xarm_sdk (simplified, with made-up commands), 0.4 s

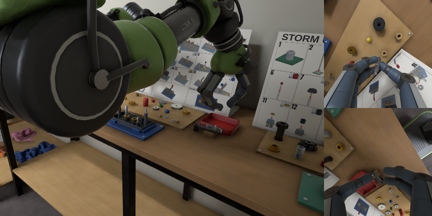R 451 -254 111, 0 0 -100, -82 58 0, 21, tips 0 -20 129, 12 18 130, -12 19 130. L 602 139 81, 0 0 -100, 86 52 0, 0, tips 0 9 145, 12 -9 147, -12 -4 145. Base. Camera -50 -405 302, 78 51 -37, 56 -83 5
right.set_servo_cartesian([451.0, -254.4, 110.6, -179.8, -0.1, -125.1])
right.set_gripper_position(144)
right.move_thumb(0.0, -19.7, 129.1)
right.move_index(11.5, 18.4, 130.3)
right.move_middle(-11.5, 19.0, 130.2)
left.set_servo_cartesian([602.4, 139.1, 80.8, 179.9, 0.0, 121.1])
left.set_gripper_position(0)
left.move_thumb(0.0, 8.6, 144.6)
left.move_index(11.5, -8.5, 146.9)
left.move_middle(-11.5, -3.8, 144.7)
base.move(0.0, 0.0, 0.0)

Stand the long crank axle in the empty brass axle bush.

right.set_servo_cartesian([450.5, -254.6, 110.8, -179.8, -0.1, -125.1])
right.set_gripper_position(140)
right.move_thumb(0.0, -19.8, 129.1)
right.move_index(11.5, 18.3, 130.4)
right.move_middle(-11.5, 19.1, 130.3)
left.set_servo_cartesian([520.0, 66.6, 82.8, 180.0, -0.1, 121.1])
left.move_thumb(0.0, 4.6, 142.5)
left.move_index(11.5, -1.8, 144.2)
left.move_middle(-11.5, -3.6, 144.6)
base.move(-0.1, 0.0, 0.0)
